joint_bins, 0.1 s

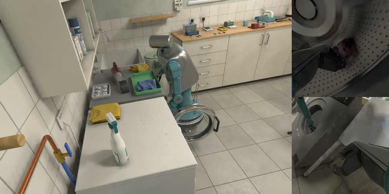R joints -45 16 30 114 128 -52 -118, 242 -323 491, 38 28 -88, 72 51 47, 40, tips 15 20 125, 21 74 126, 4 74 125. L joints 19 6 -4 64 -9 -14 19, 498 257 237, 7 0 -100, -99 -7 -7, 0, tips 15 -44 124, 21 -50 125, 5 -45 124. Torso joints 16. Base. Camera 616 1651 1555, -9 -84 -53, -98 17 -10

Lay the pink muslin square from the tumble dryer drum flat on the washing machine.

128 128 128 128 128 128 128 106 128 128 128 128 128 128 128 128 128 126 129 127 134 129 124 128 1 128 128 128 128 128 128 128 128 128 128 128 128 128
